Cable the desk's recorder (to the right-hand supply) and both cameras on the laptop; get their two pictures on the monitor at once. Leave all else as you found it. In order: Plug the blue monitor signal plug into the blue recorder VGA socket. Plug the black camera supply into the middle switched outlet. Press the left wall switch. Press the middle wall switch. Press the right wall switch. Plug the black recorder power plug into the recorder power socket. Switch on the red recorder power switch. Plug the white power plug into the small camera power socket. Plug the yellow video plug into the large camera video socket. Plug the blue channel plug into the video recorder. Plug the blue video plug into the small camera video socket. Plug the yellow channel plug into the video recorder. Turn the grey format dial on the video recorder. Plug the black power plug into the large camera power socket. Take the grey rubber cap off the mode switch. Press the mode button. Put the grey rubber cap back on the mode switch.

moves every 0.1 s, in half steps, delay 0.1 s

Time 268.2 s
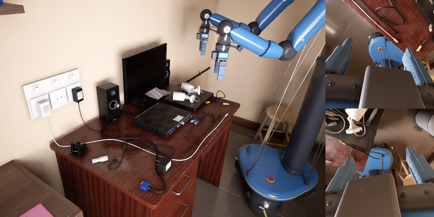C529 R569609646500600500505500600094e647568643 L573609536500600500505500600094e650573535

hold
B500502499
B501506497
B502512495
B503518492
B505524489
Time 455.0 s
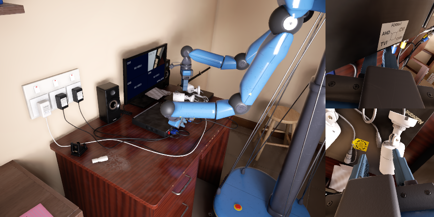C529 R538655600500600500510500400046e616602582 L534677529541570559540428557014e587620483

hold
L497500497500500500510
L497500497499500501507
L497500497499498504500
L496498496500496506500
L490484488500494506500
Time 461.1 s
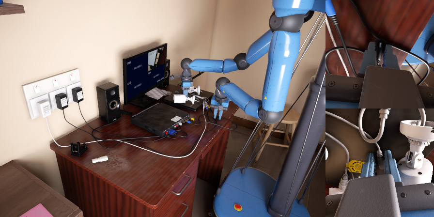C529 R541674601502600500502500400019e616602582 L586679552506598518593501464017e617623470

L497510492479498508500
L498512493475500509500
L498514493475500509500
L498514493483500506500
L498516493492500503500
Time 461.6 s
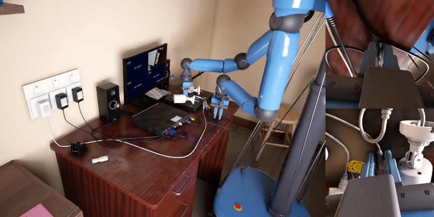C529 R541674601502600500502500400019e616602582 L585679552500600503593501464018e614623476

hold
hold
L498506493496500502497
L497498492494498503500
L498498490486494506500
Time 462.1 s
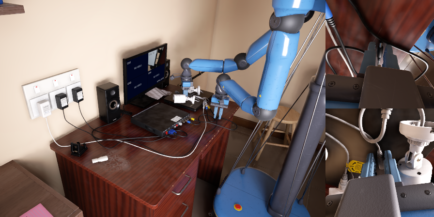C529 R541674601502600500502500400019e616602582 L585679551500600500593500464017e613624477

L498498490475490509500
L497498489472488509500
L500500489473488508500
L500506492482492505500
L500512494
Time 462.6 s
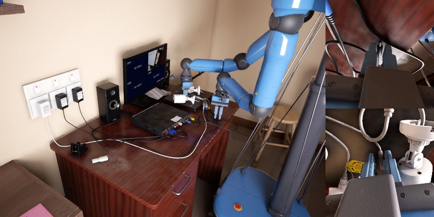C529 R541674601502600500502500400019e616602582 L585678549494598480596500473014e611623484

L500518494
L500522494
L500524494
hold
hold
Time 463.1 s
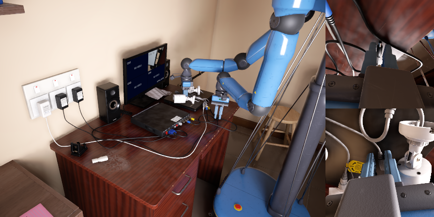C529 R541673601502600500502500400019e616602582 L585678549494597478597500474014e610623486

L498512496
L498500496500500500500
L499490499503500500500
L500482500
L501486501
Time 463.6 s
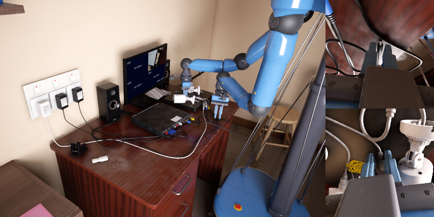C529 R541674601502600500502500400019e616603582 L584677549495598479597499474015e611624485

L501494501
hold
hold
L498504493504490498500
L498506487508482497500
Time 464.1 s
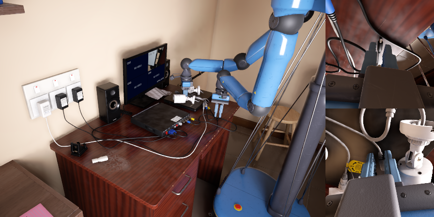C529 R541674601502600500502500400019e616602582 L585676549495598479597500475015e611623485

L497508489507486498500
L498512493506492500500
L500516494503496500500
L499514499
L500508500
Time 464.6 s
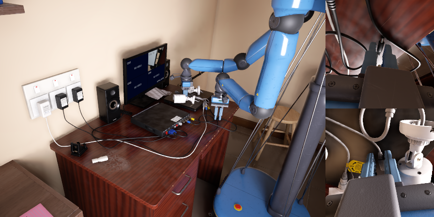C529 R541674601502600500502500400019e616602582 L584679547498599484599500484015e612624481

hold
L500500500
hold
R500500500500500500481 L500500500500500500485
hold
hold
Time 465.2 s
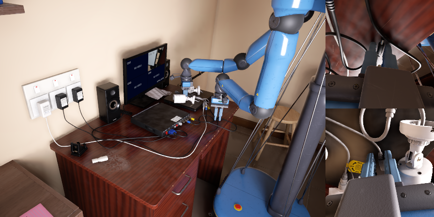C529 R541674601502600500502500400019e616602582 L584679547498599484599500484015e612624481

hold
hold
hold
hold
hold
R500470500
